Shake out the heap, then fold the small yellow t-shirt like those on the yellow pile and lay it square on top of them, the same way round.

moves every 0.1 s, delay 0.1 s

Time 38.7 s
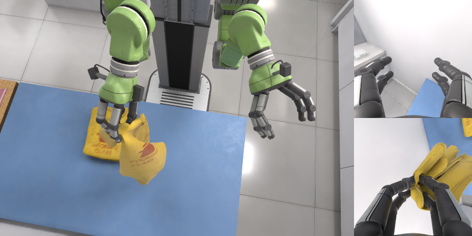C572 R464652294476567430540573556000t518503643i518513649m482506646r482493648e466678371 L566651299537531412408499461090t518553647i518447647m482447647r482553646e544704377

hold
hold
hold
hold
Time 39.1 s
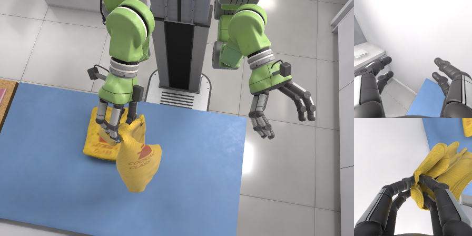C572 R463652294476567430540573556000t518503643i518513649m482506646r482493648e466678371 L566651299537531412408499461090t518553647i518447647m482447647r482553646e544704377

hold
hold
hold
hold
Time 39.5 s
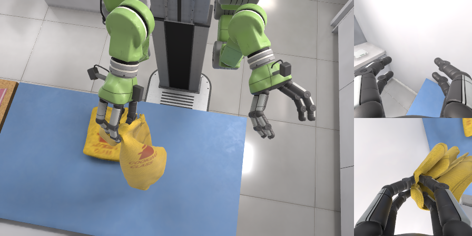C572 R463652294476567429540573556000t518502643i518513649m482506646r482493648e466678371 L566651299537530412408499461090t518553647i518447647m482447647r482553646e544704378

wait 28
L500499502500500499500
L502499501500499498500
L505498501500498497500
L509496500499497495500
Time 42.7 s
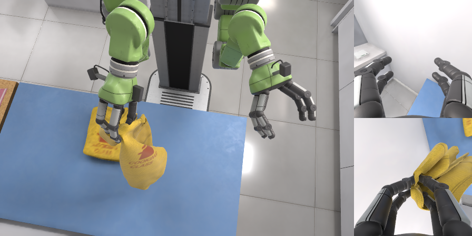C572 R463652294477567429540573556000t518502643i518513649m482506646r482493648e466678371 L567651299538530413408501460090t518553647i518447647m482447647r482553646e544705378

L513494500498496492500
L515493501498495490500e501504502
L518491501498494488500e501503504
L520488501498493486500e501504504
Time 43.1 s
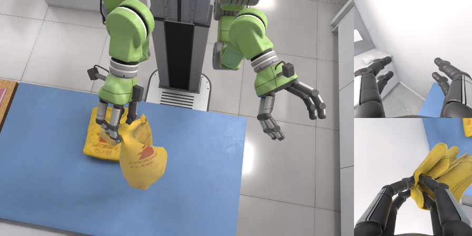C572 R463652294477567429540573556000t518502643i518513649m482506646r482493648e466678371 L573648298547523415412512454090t518553647i518447647m482447647r482553646e545706378

L521487501497492484500e501505503
L521485501497492482500e502506504
L521482502497492480500e502505506
L519479503497491478500e502506507
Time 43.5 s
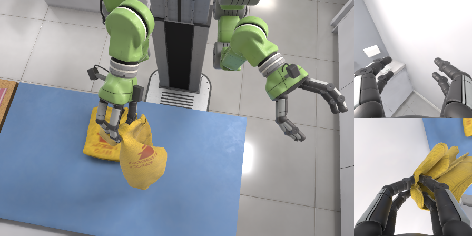C572 R463652294476567429540573556000t518502643i518513649m482506646r482493648e466678371 L583641298560506420423531444090t518553647i518447647m482447647r482553646e545708380

L516478503497491476500e502507506
L512477503498492474500e502508507
L508476502498492472500e502507508
L502475502498493470500
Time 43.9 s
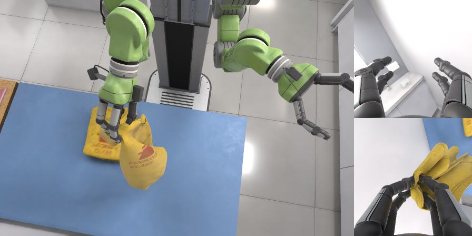C572 R463652294476567429540573556000t518502643i518513649m482506646r482493648e466678371 L590631299567480429446553434090t518553647i518447647m482447647r482553646e546710383

L496477501499493469500
L489479499500494468500
L483482496500495467500e502508509
L477487495500497466500e501507511
